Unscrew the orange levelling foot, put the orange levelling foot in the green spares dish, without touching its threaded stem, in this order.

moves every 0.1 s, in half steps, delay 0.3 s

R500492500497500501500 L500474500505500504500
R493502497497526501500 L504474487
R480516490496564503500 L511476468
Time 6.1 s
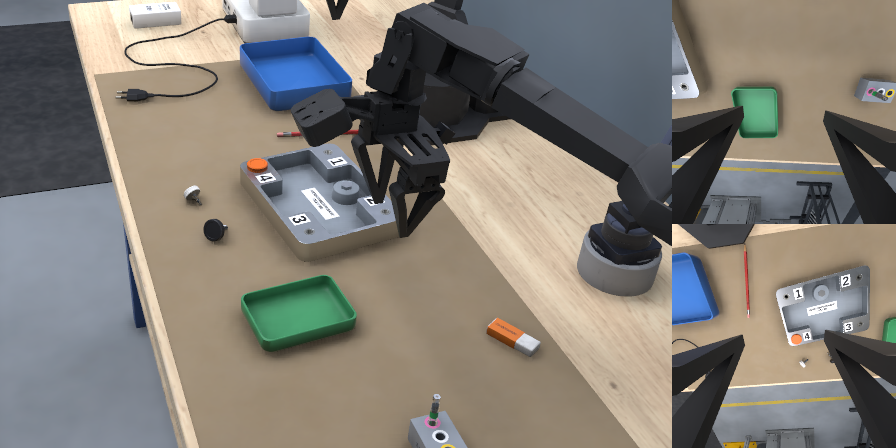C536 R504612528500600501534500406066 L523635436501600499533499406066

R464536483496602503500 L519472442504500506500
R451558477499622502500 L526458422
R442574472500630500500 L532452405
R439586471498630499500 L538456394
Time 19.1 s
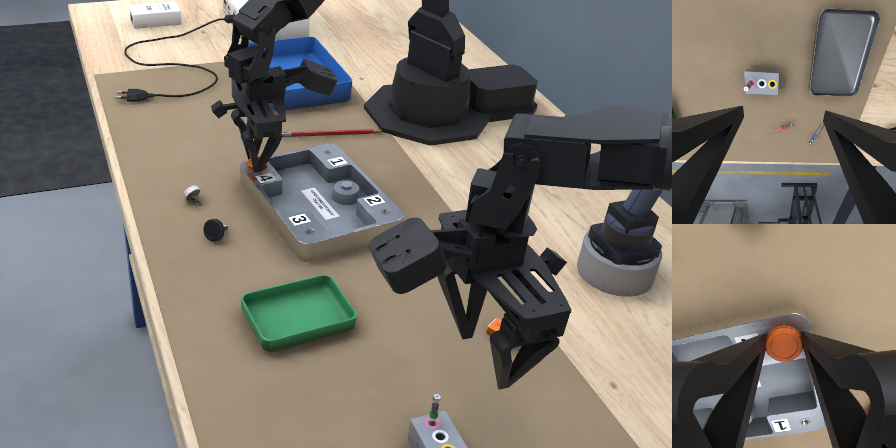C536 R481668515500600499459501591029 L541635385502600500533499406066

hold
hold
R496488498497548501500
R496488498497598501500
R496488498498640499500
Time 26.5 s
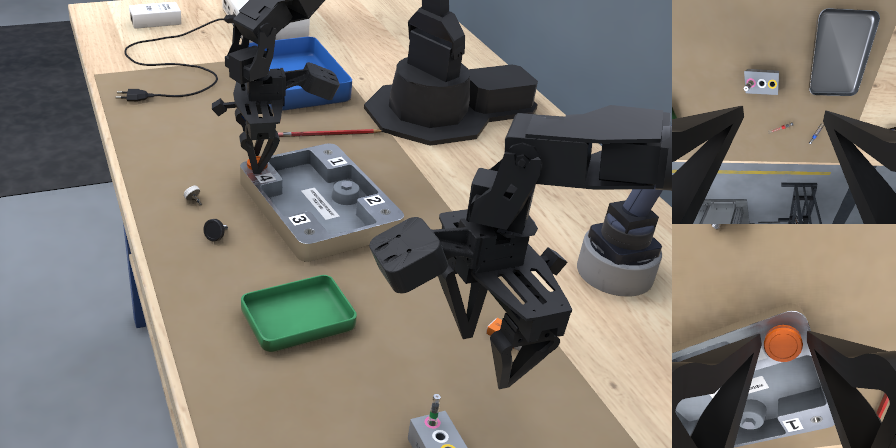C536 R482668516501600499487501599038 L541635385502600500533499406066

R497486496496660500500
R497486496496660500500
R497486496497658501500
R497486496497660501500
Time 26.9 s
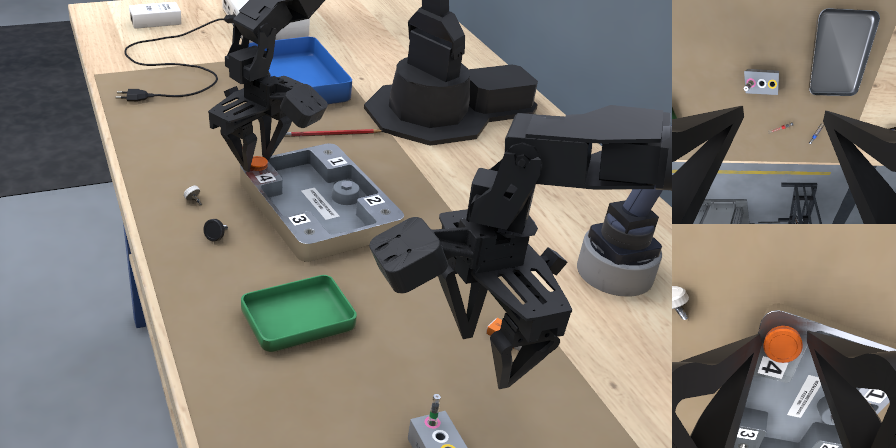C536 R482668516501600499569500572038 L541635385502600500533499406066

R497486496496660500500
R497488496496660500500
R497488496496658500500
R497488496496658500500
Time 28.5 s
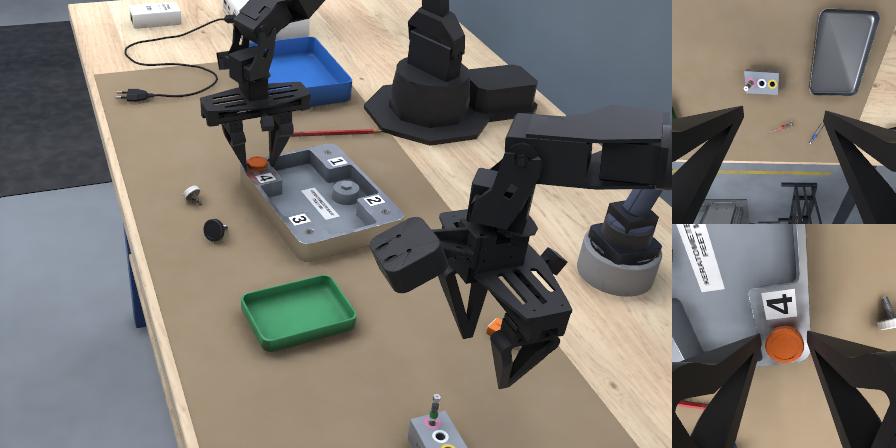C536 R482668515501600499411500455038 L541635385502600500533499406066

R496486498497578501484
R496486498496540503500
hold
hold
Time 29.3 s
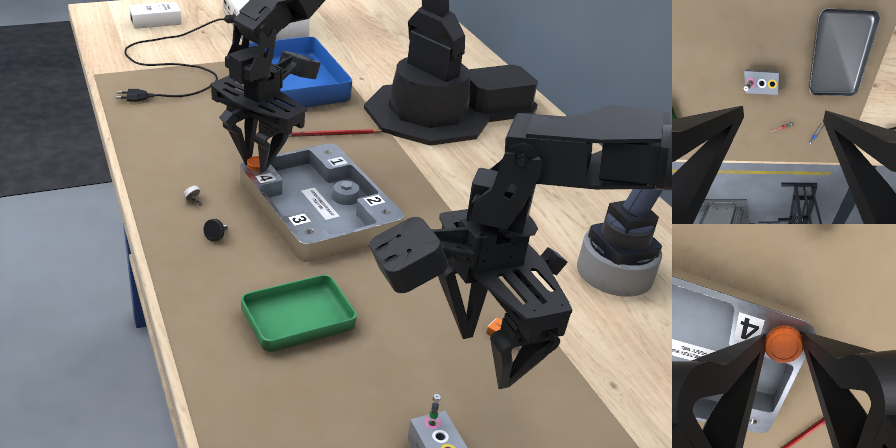C536 R481668516500600499421501561029 L541635385502600500533499406066

R497486496497346505500
R497486496497342505500
R497486496497342505500
R497486496497342505500
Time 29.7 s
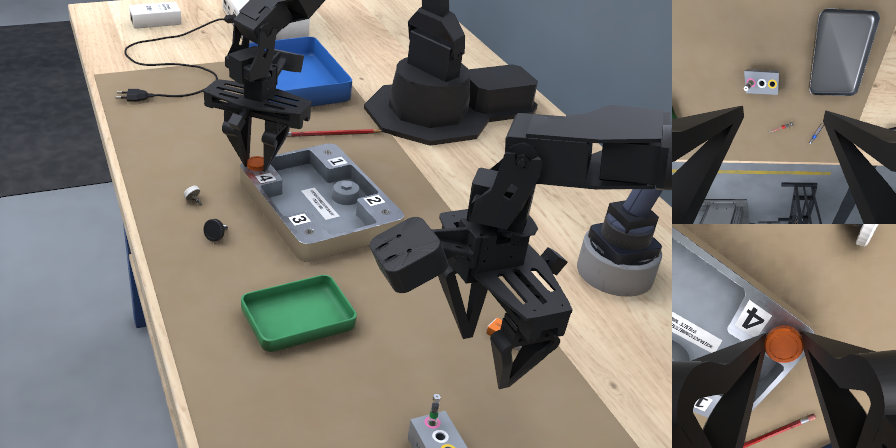C536 R481668516500600499403501524029 L541635385502600500533499406066

R497486496497342505500
R497486496497342505500
R497486496497342505500
R497486496497342505500
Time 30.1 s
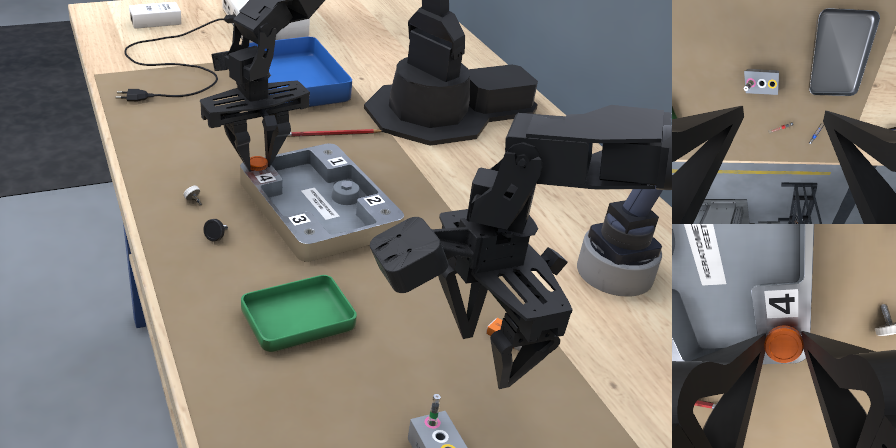C536 R481668516500600498420499440029 L541635385502600500533499406066

R497486496497340505500
R499486497497340505500
R499486497497342505500
R499486497497342505500
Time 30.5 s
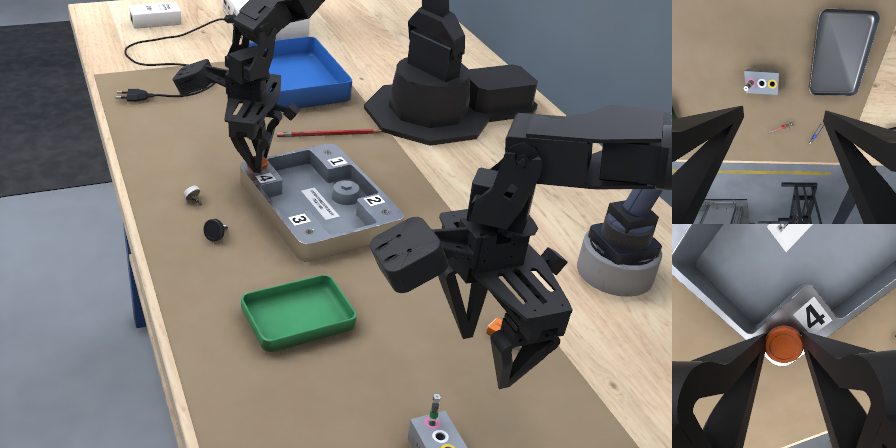C536 R481668516500600498486498401029 L541635385502600500533499406066

R499486497497342505500
R499486497499340506500
R497484496499340506500
R499484497499340506500
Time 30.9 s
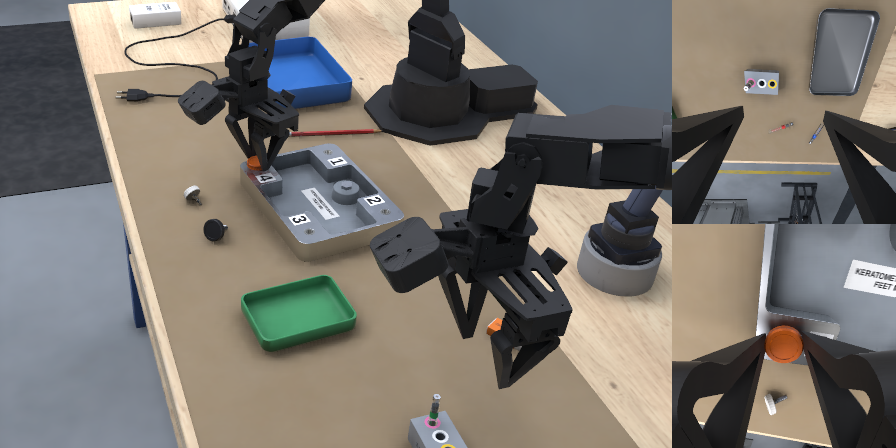C536 R481668515500600498576499435029 L541635385502600500533499406066

R497484496497340505500
R497484496497340505500
R497484496497340505500
R497484496497340505500
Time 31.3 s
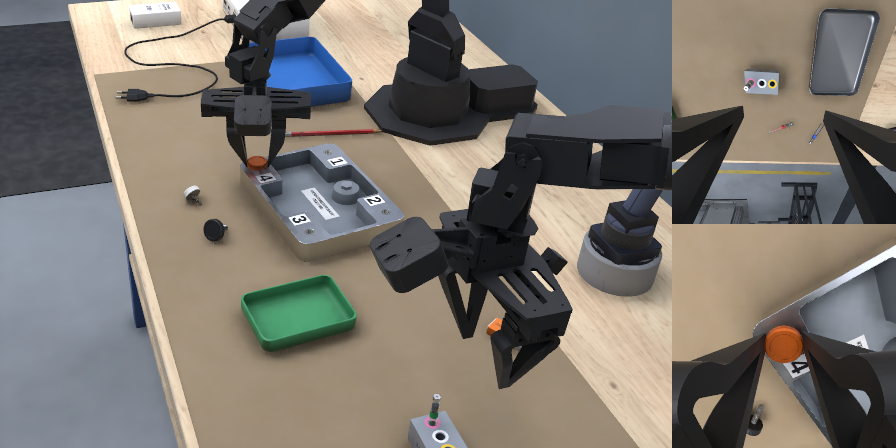C536 R481668515500600499598500519029 L541635385502600500533499406066

R497486496497342505500
R497486496497342505500
R497484496497348505500
R497484496497382505500
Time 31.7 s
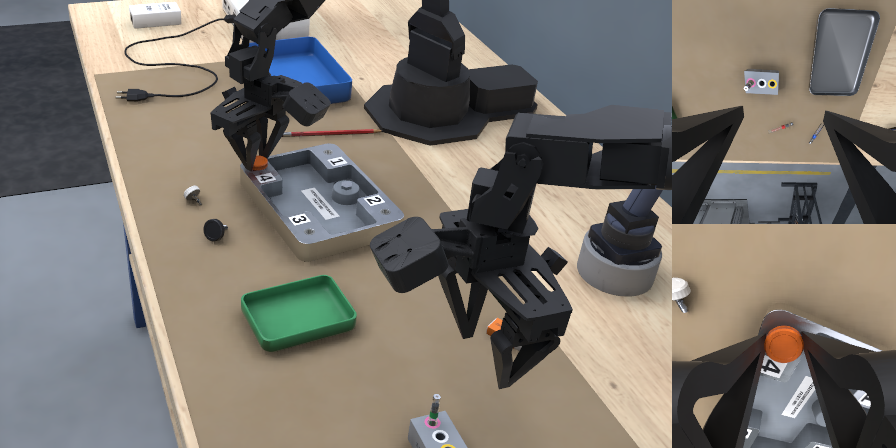C536 R481668515500600499545501589029 L541635385502600500533499406066

R497486496497422505510
R497486496496460503509
hold
hold
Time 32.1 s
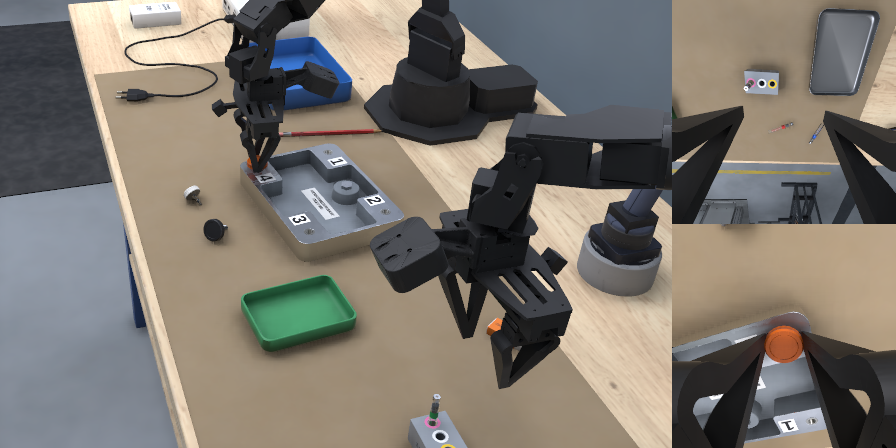C536 R481668516500600499464501593029 L541635385502600500533499406066

hold
hold
R496484498496550503500
R496484498497600501500
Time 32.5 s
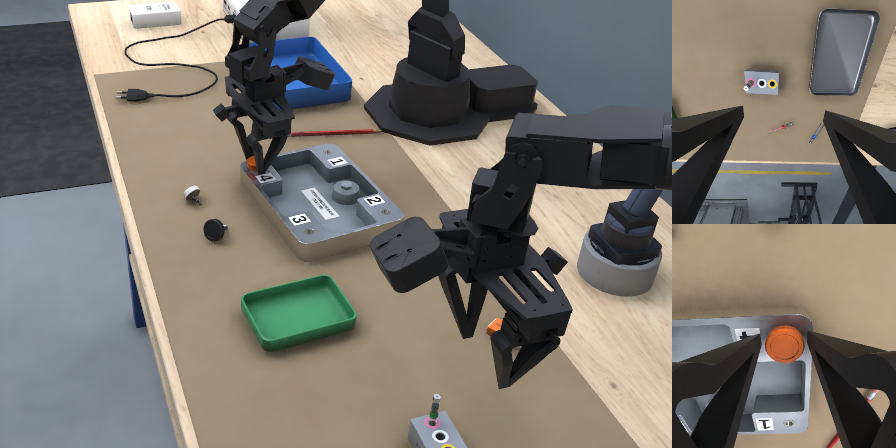C536 R482668515501600498448502586038 L541635385502600500533499406066

R496484498497642501500
R496484498497654501500
R496484498497656501500
R496484498496658500500
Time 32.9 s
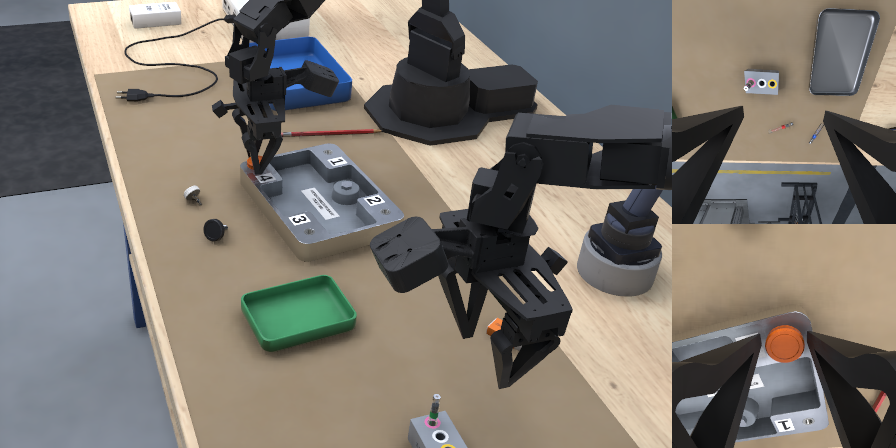C536 R482668515501600498477502597038 L541635385502600500533499406066

R497484496496658500500
R497484496496658500500
R497484496496660500500
R497484496496660500500
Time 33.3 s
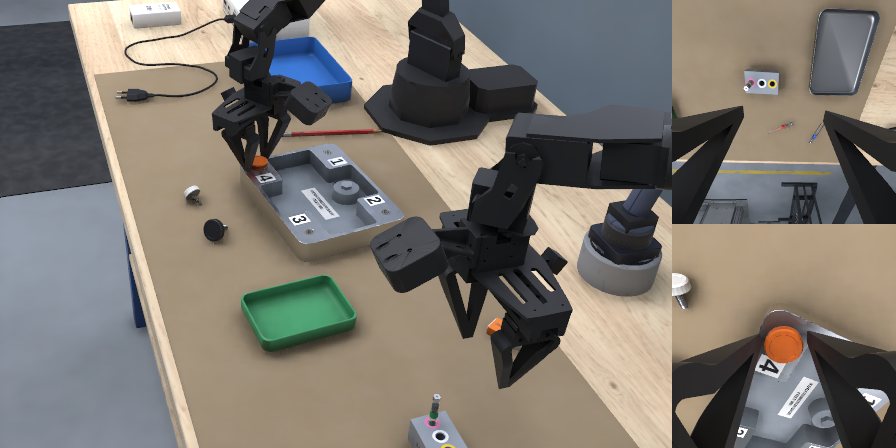C536 R481668516500600499561501579038 L541635385502600500533499406066

R497484496496660500500
R497484496496658500500
R497484496496658500500
R497484496496658500500
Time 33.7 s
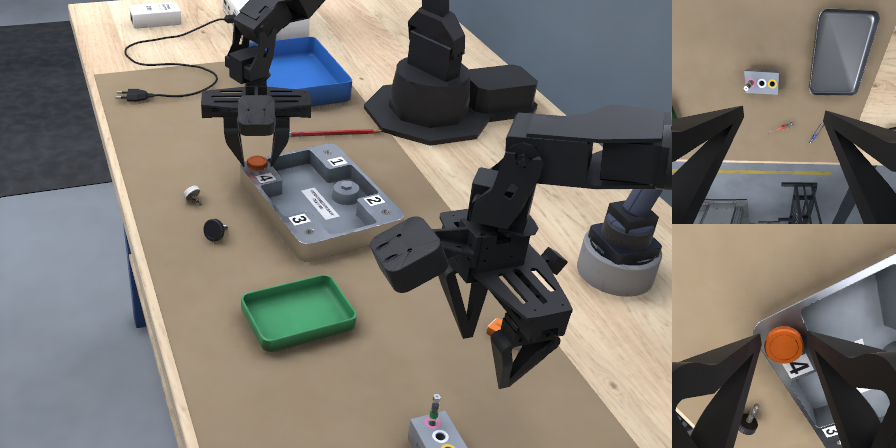C536 R481668516500600499600500502038 L541635385502600500533499406066

R497484496496660500500
R496484498496660500500
R497484496496660500500
R497484496496660500500
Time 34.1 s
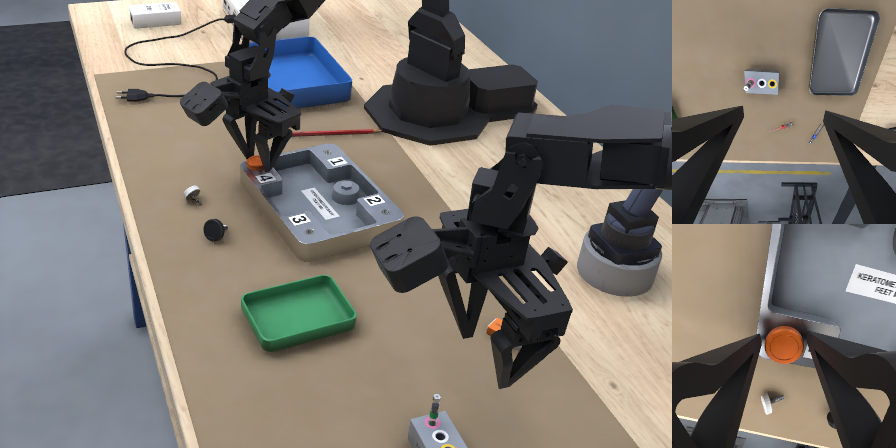C536 R481668516500600499564499423038 L541635385502600500533499406066

R497484496496660500500
R497484496496658500500
R497484496496658500500
R497484496496658500500
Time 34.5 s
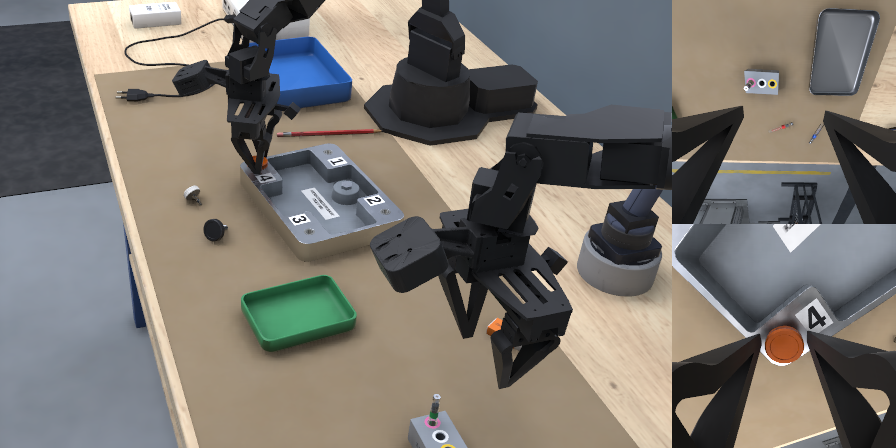C536 R481668516500600499480499402038 L541635385502600500533499406066

R497484496496660500500
R497484496496660500500
R497484496496660500500
R497484496496654500500
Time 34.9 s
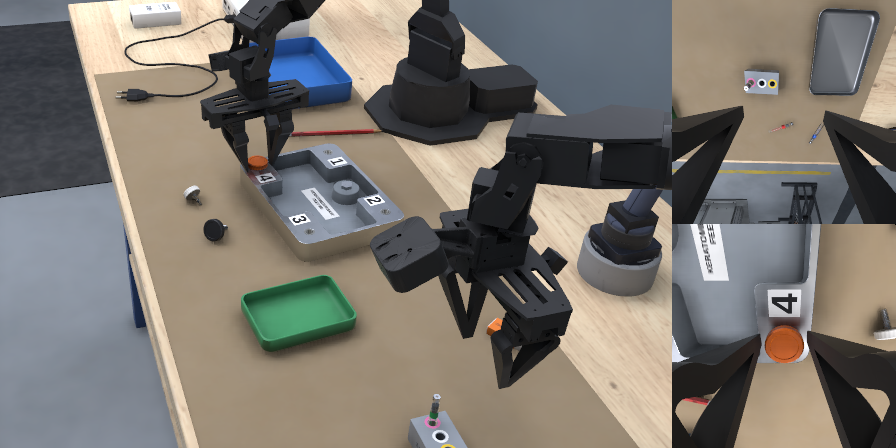C536 R481668516500600499417499445038 L541635385502600500533499406066

R497484496496620500500
R497484496495580502484
R496484498496540503500
hold
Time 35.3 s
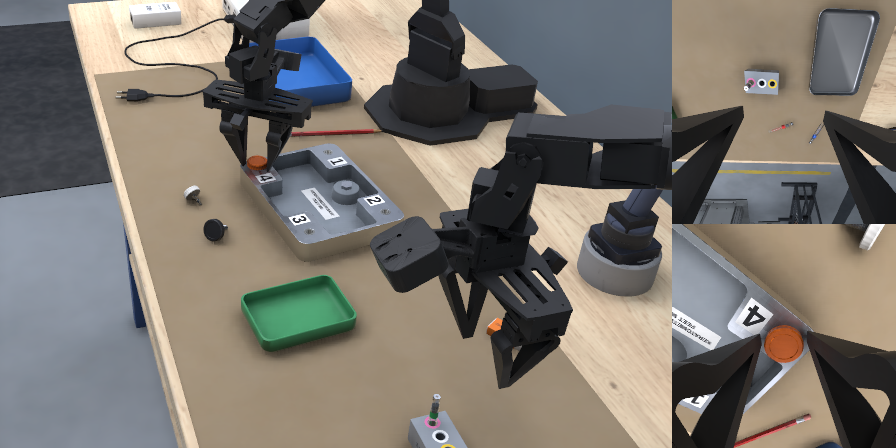C536 R481668516500600499408501540038 L541635385502600500533499406066

hold
R496484498496494503500
R496484498497452505500
R496484498497404505490
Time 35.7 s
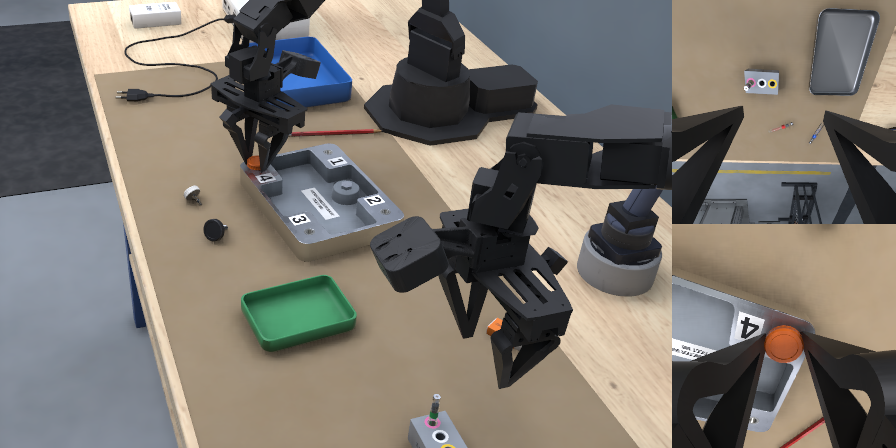C536 R481668516500600499421501561029 L541635385502600500533499406066

R496484498497364505500
R496484498497346507500
R497484496497342507500
R497484496497342505500
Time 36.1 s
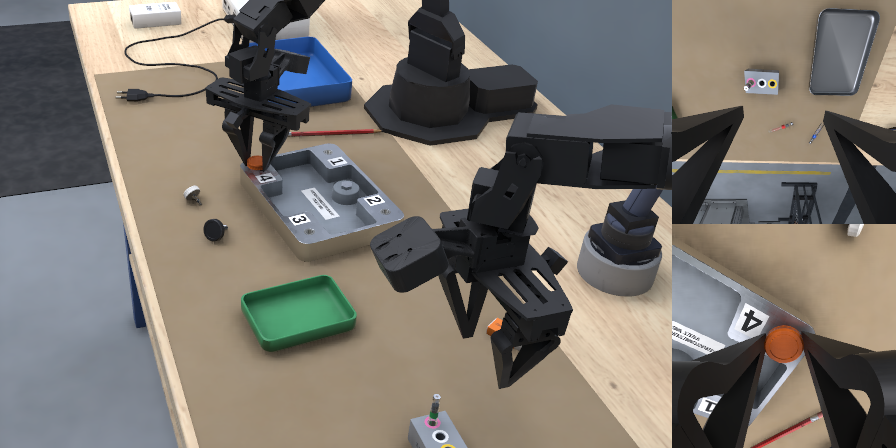C536 R481668516500600499406501535029 L541635385502600500533499406066

R497484496497342505500
R497484496497342505500
R497484496497342505500
R497484496497342505500
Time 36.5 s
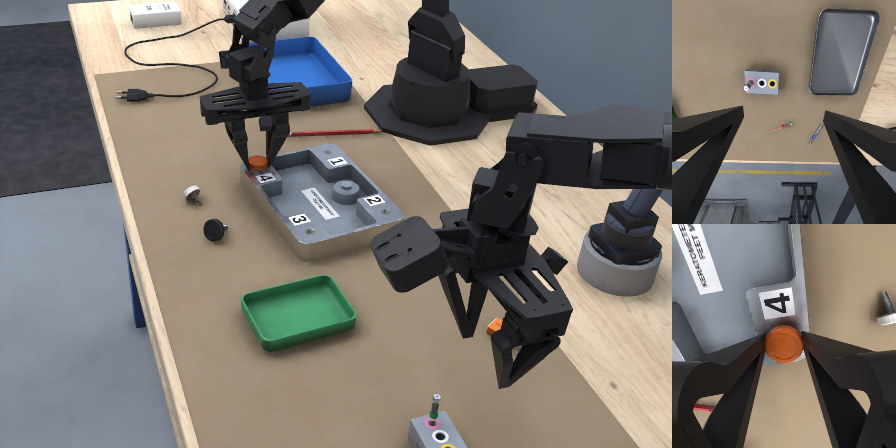C536 R481668516500600498409500459029 L541635385502600500533499406066

R499484497499342506500
R499484497499342506500
R499484497499340506500
R498484499497340505500
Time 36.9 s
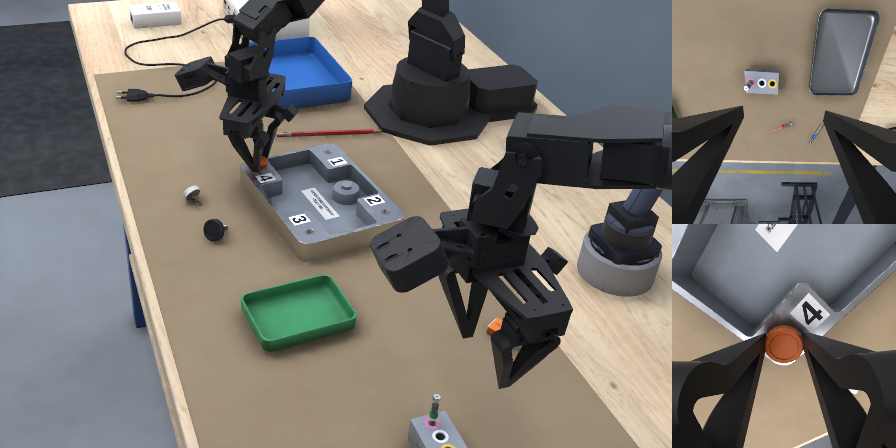C536 R481668516500600498475498403029 L541635385502600500533499406066

R498484499497340505500
R498484499497340505500
R498484499497342505500
R498484499499342506500
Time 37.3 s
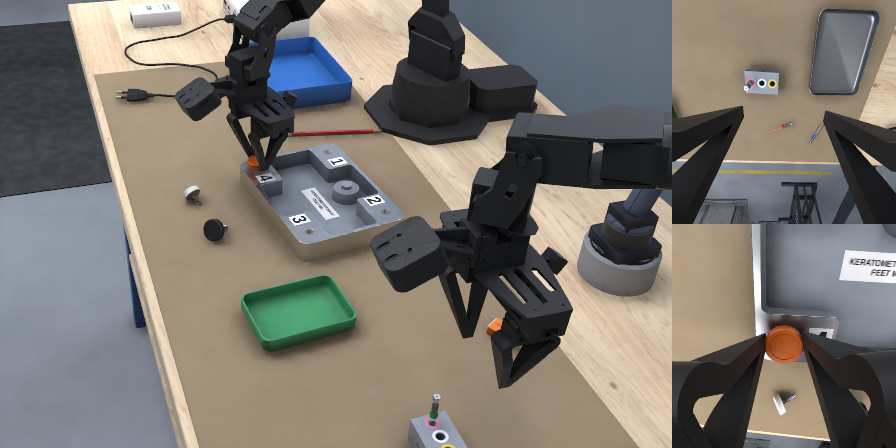C536 R481668515500600498569499427029 L541635385502600500533499406066

R498484499499342506500
R498482499499340506500
R496482498499340506500
R496482498497340505500
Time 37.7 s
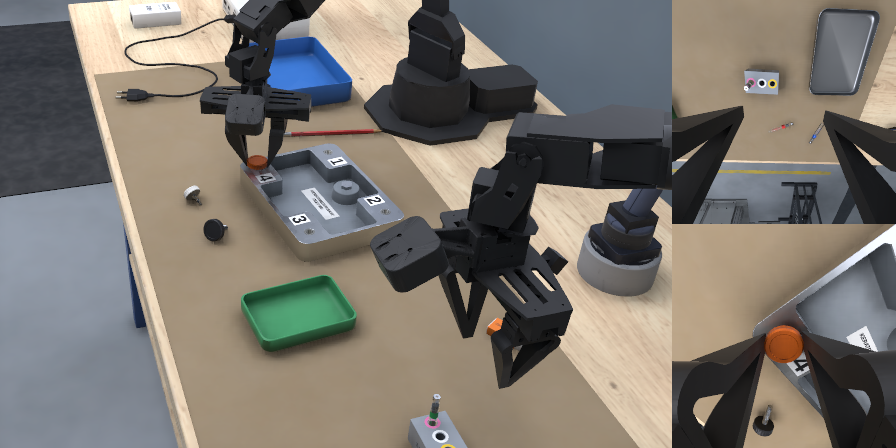C536 R481668515500600498600500508029 L541635385502600500533499406066

R496482498497340505500
R496482498497340505500
R496482498497342507500
R496482498497348507500
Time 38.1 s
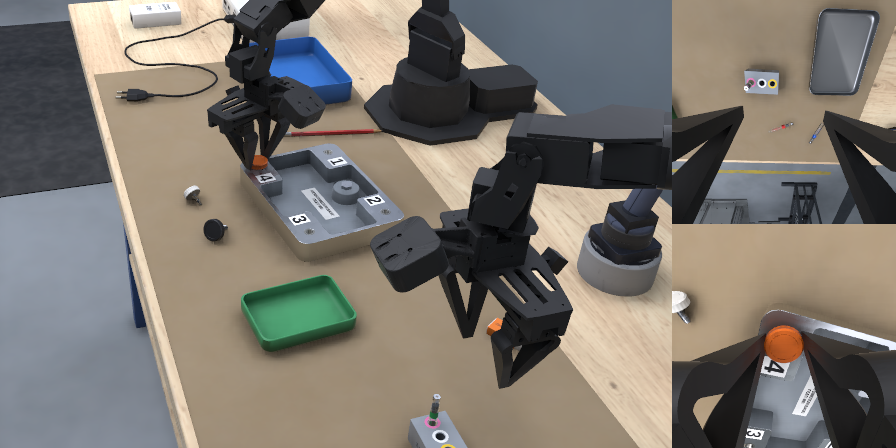C536 R482668515500600499564501576029 L541635385502600500533499406066

R496482498497382505500
R496482498497422505510
hold
R496482498496484503500
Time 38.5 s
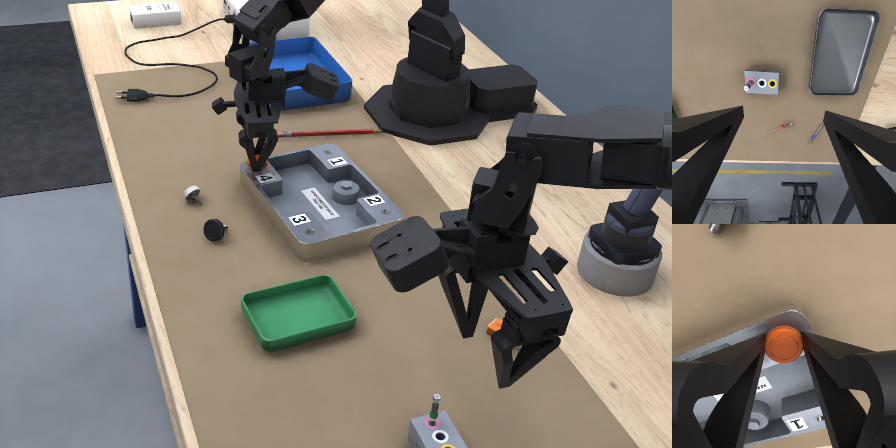C536 R482668516500600499471502596029 L541635385502600500533499406066

hold
hold
hold
R495482496496548503500
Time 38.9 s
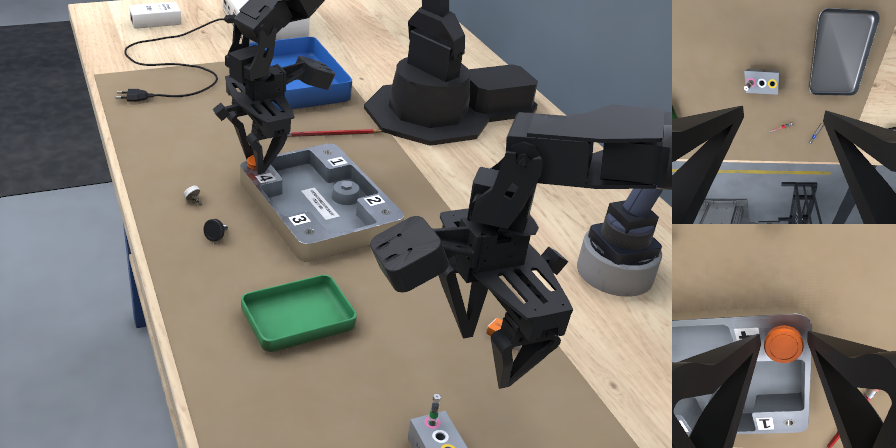C536 R482668516500600499449501586039 L541635385502600500533499406066

R495482496496598503500
R495482496497642501500
R495482496497654501500
R495482496497658501500
R495482496496658500500
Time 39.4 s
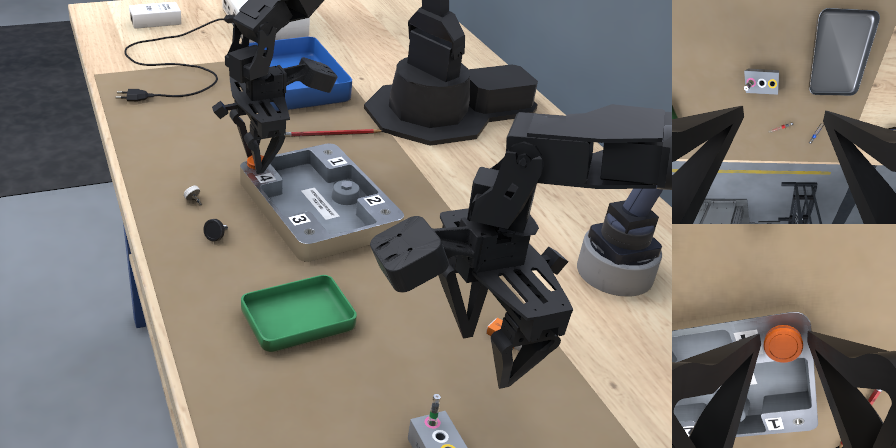C536 R482668516501600499467502594039 L541635385502600500533499406066

R495482496496658500500
R495482496496660500500
R495482496496660500500
R495482496496660500500
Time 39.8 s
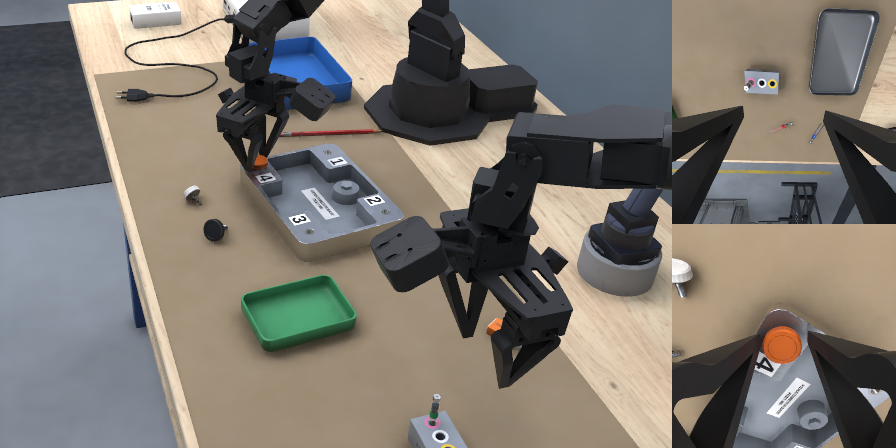C536 R482668516501600499551501586039 L541635385502600500533499406066

R495482496497660501500
R495482496497660501500
R495482496497660501500
R495482496496658500500
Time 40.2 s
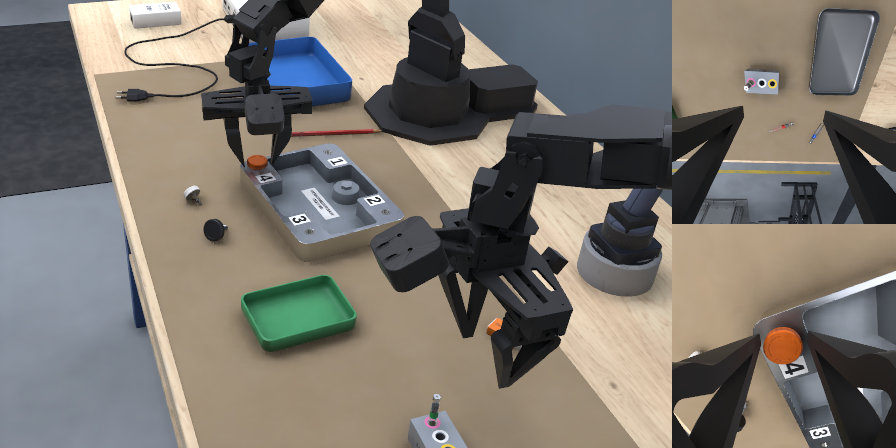C536 R482668516501600499599499513039 L541635385502600500533499406066

R495482496496658500500
R497482496496658500500
R497482496496660500500
R497482496496660500500
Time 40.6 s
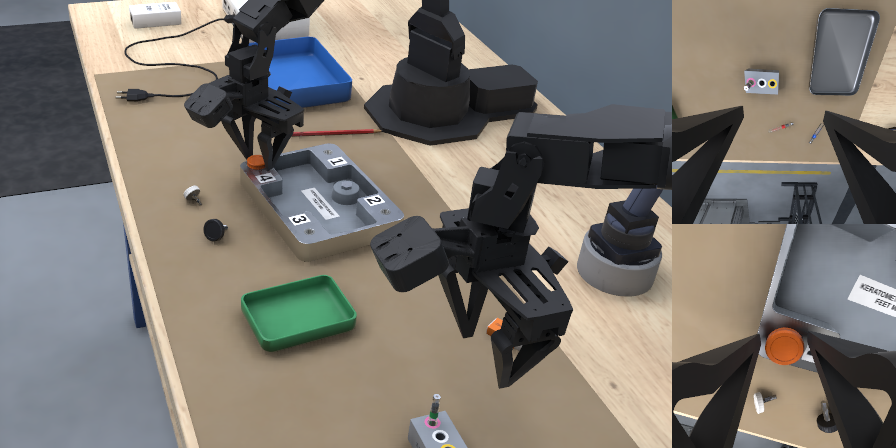C536 R482668516501600499572499431039 L541635385502600500533499406066

R497482496495660502500
R496482498496660503500
R495482497497660501500
R495480496496658500500
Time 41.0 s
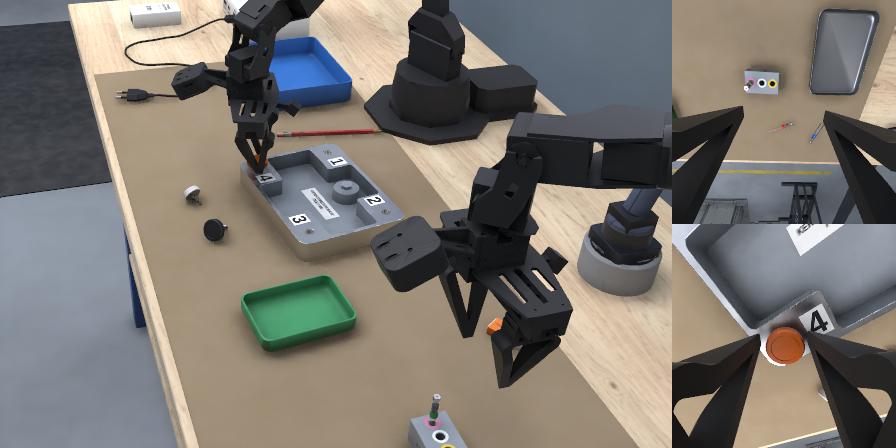C536 R482668516501600499491499400039 L541635385502600500533499406066

R495480496496658500500
R495480496495658502500
R495480496495660502500
R495480496495652502500
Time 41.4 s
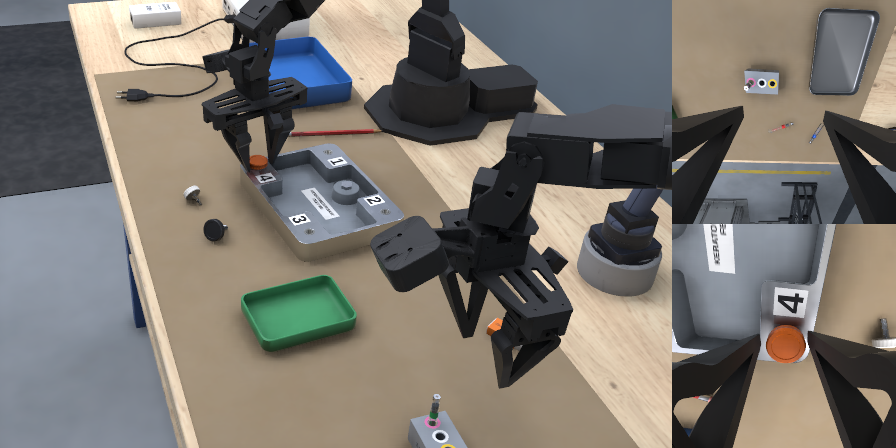C536 R482668516501600499423500436039 L541635385502600500533499406066

R495480496495620502500
R495480496496578503483
R495480496496540505500
hold
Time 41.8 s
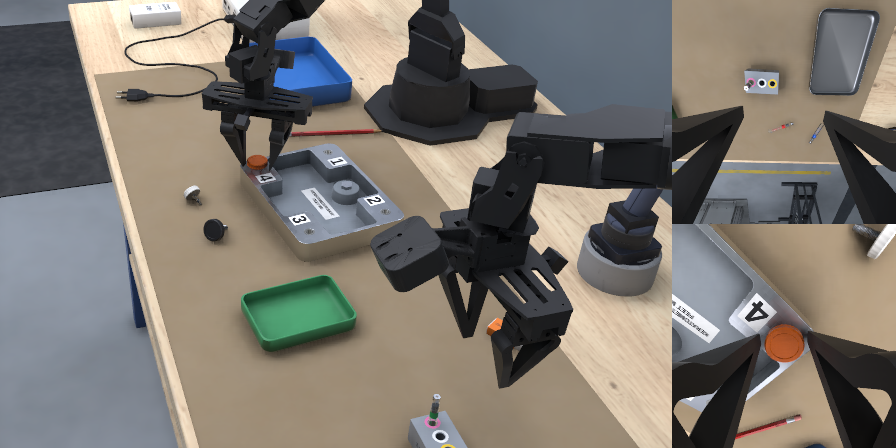C536 R482668516501600499405501531039 L541635385502600500533499406066

R495480496496506505500
R495480496496494505500
R495480496497452505500
R495480496497402507490
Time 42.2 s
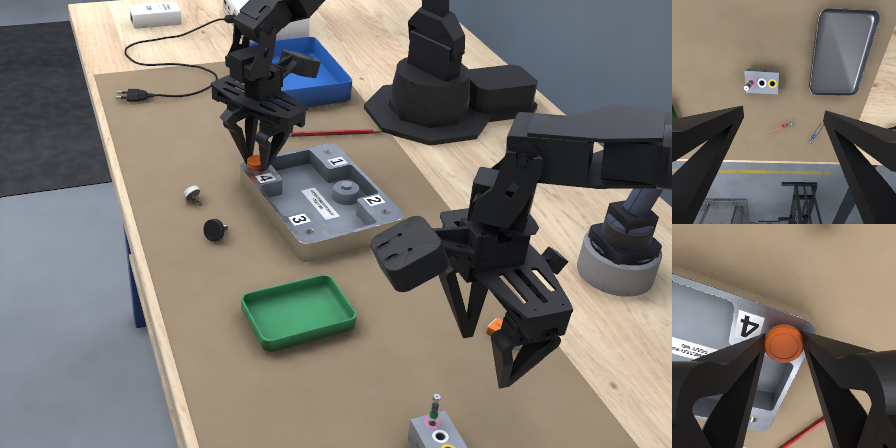C536 R482668516501600499421501561029 L541635385502600500533499406066

R495480496497364507500
R497480496497346507500
R497480496497342507500
R497480496497340507500
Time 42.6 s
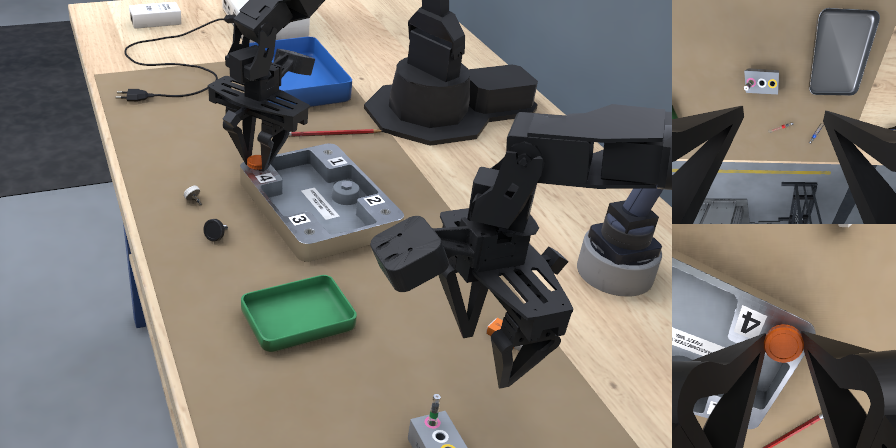C536 R482668516500600499410501544029 L541635385502600500533499406066

R498480495497340507500
R500480496497342505500
R500480496497342505500
R500480496499340506500
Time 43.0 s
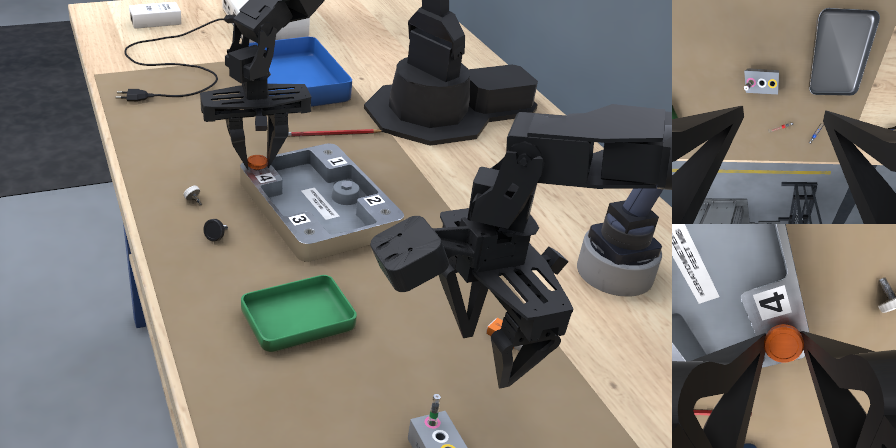C536 R481668516500600499405500470028 L541635385502600500533499406066

R500480496499340506500
R499480497499340506500
R501480498499340506500
R501480498499340506500
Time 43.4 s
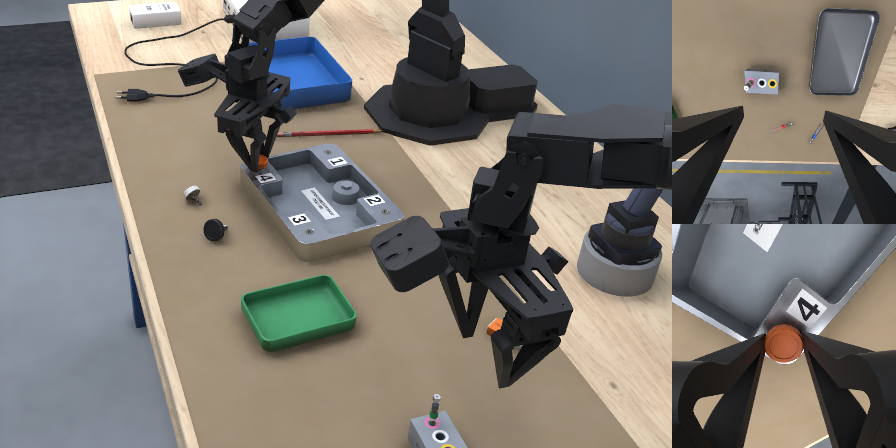C536 R481668516500600498464498407028 L541635385502600500533499406066

R501480498499340506500
R500480500499340506500
R500480500499340506500
R499480502499340506500
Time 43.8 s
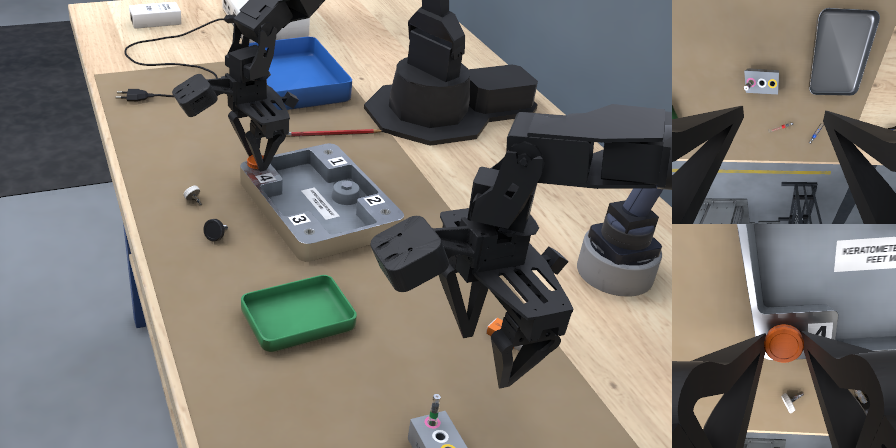C536 R481668515499600498560499420028 L541635385502600500533499406066

R497480501499342506500
R497480501499340506500
R497480501499342506500
R497480501499342506500
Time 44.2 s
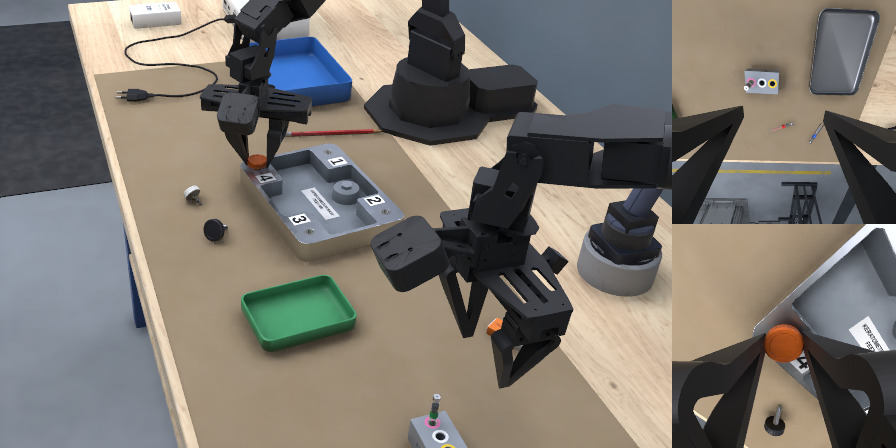C536 R481668515500600498600500497028 L541635385502600500533499406066

R496480500498342508500
R496480500498340508500
R494480499498340508500
R494480499497346507500
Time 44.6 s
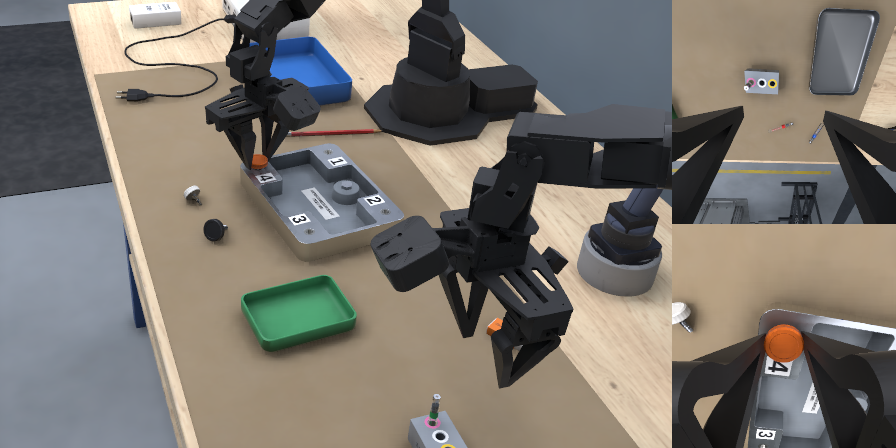C536 R482668515500600498565501576028 L541635385502600500533499406066

R495480497497380507500
R495480497497422505510
R495480497496462505500
hold
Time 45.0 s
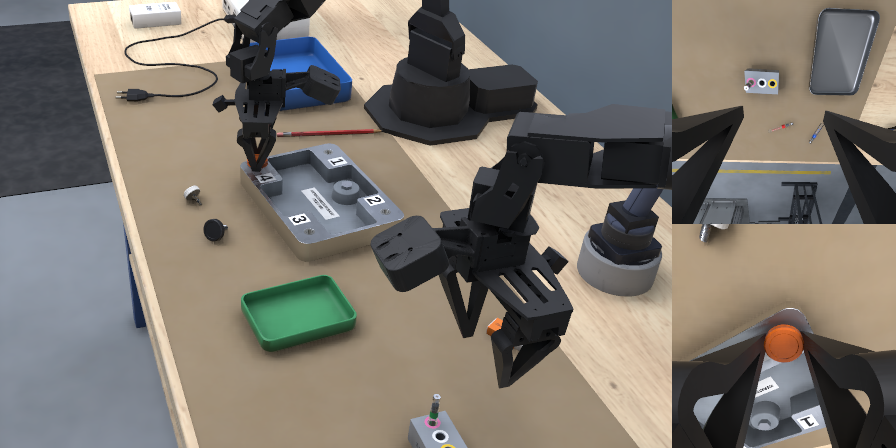C536 R482668516500600499492501600028 L541635385502600500533499406066

R495480497496494505500
hold
hold
R495480496496548505500
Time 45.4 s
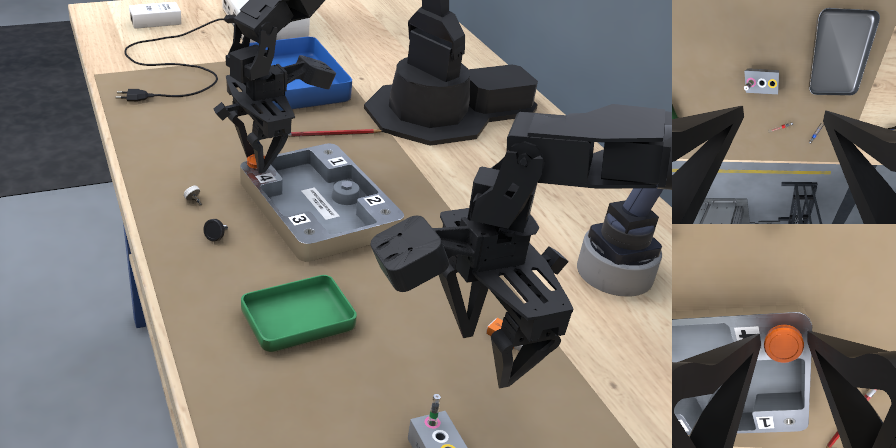C536 R482668516501600499449501586038 L541635385502600500533499406066

R495480496495600502500
R495480496495642502500
R495480496495654502500
R495480496495658502500
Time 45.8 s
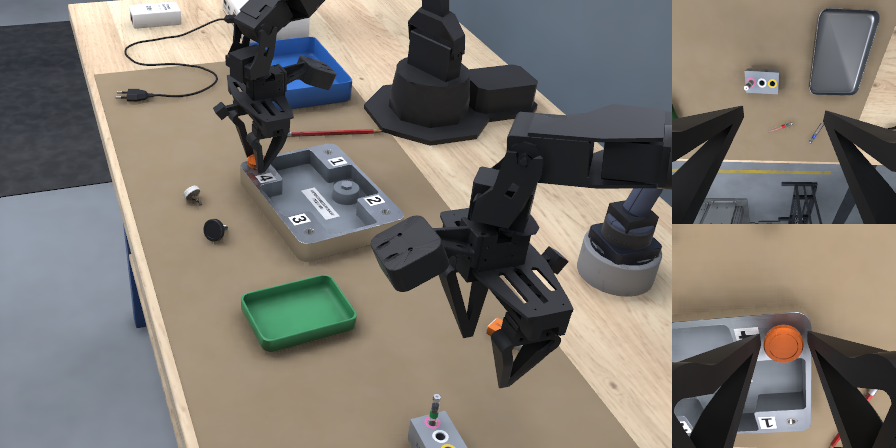C536 R482668516501600499458501591038 L541635385502600500533499406066

R495480496495658502500
R495480496495658502500
R495480496495658502500
R495480496495658502500
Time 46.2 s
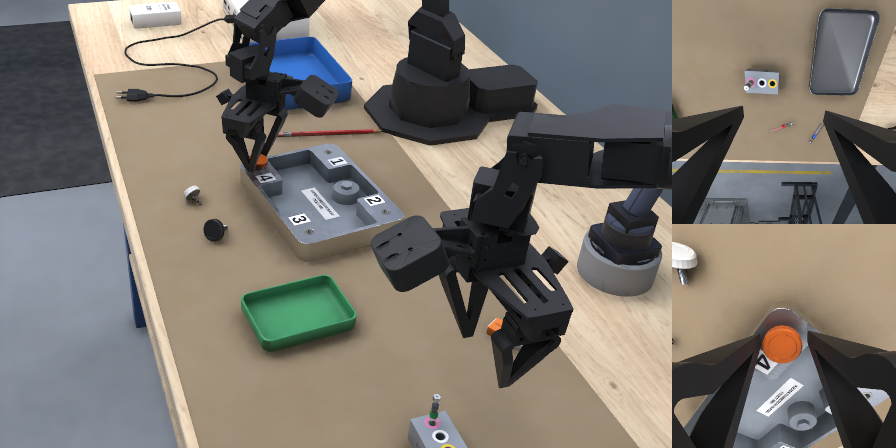C536 R482668516501600499542501591038 L541635385502600500533499406066

R495480496495660502500
R495478496495660502500
R495478496495660502500
R495478496495658502500
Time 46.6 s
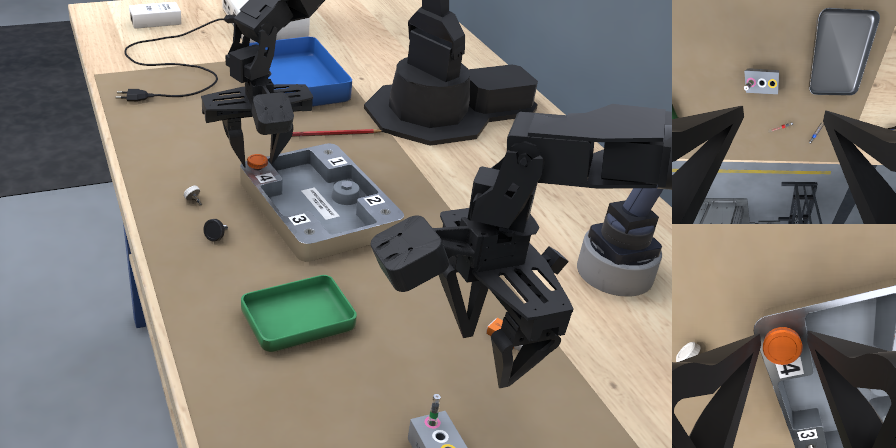C536 R482668516500600499597500524038 L541635385502600500533499406066

R495478496495658502500
R495478496495658502500
R495478496495658502500
R495478496495658502500
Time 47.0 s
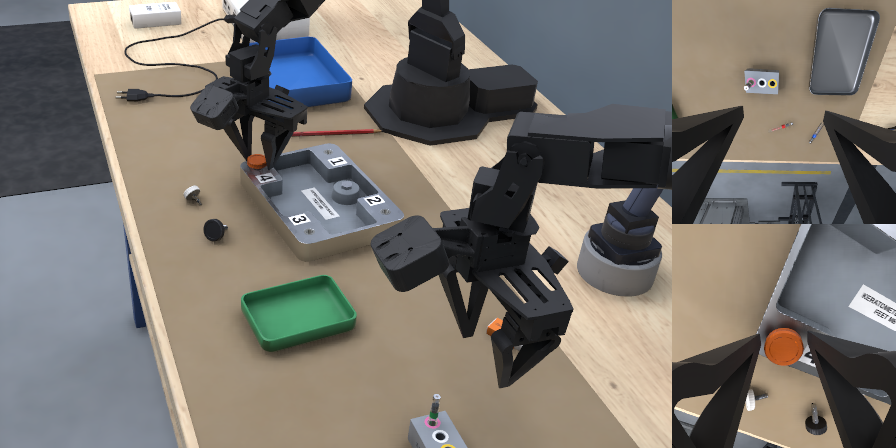C536 R482668516500600499579499439038 L541635385502600500533499406066

R495478496495658502500
R495478496493658501500
R495478496493660501500
R495478496493660501500
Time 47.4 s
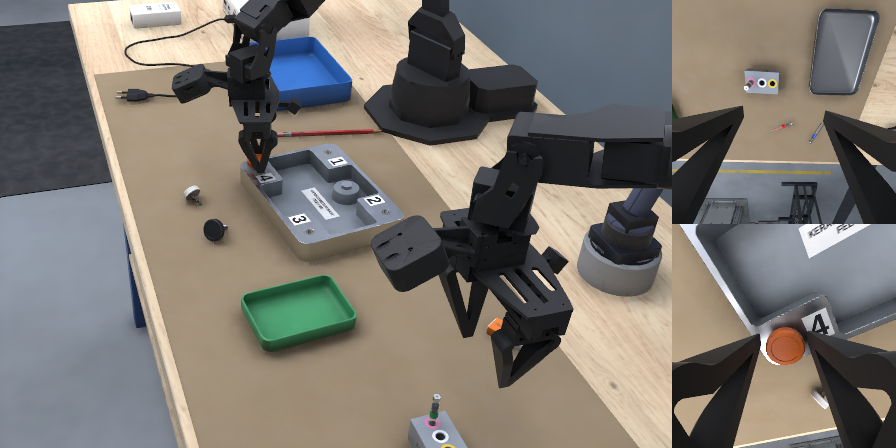C536 R482668516500600499502499400038 L541635385502600500533499406066

R494478495495660502500
R495478496495660502500
R495478496495660502500
R495478496495658502500
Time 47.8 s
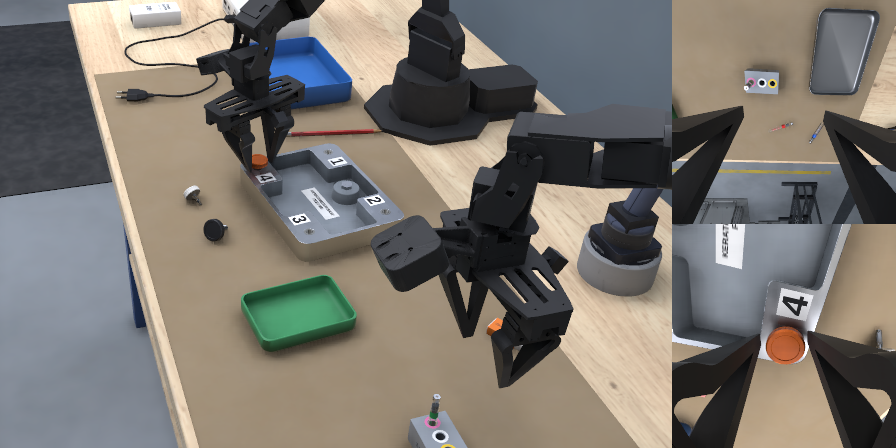C536 R482668516500600499423499436038 L541635385502600500533499406066

R495478496495652502500
R495478496495618502500
R495478496495578502483
R495478496496540505500
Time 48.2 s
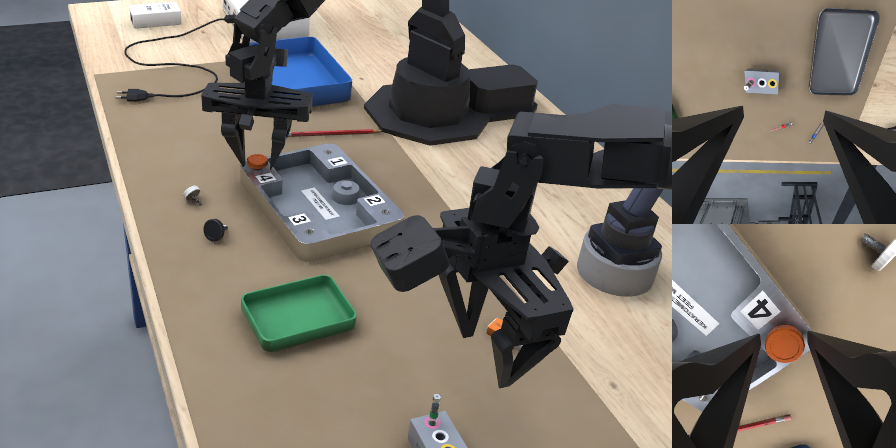C536 R482668516500600499402501520038 L541635385502600500533499406066

R495478496496518505500
hold
R495478496496494505500
R495478496495452506500
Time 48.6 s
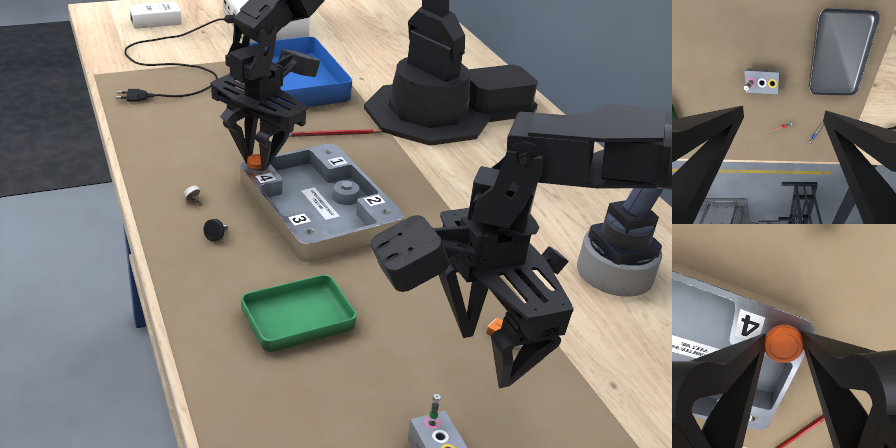C536 R482668516500600499420501560029 L541635385502600500533499406066

R495478496497402507490
R495478496497364507500
R496478494497346507500
R496478494497340507500
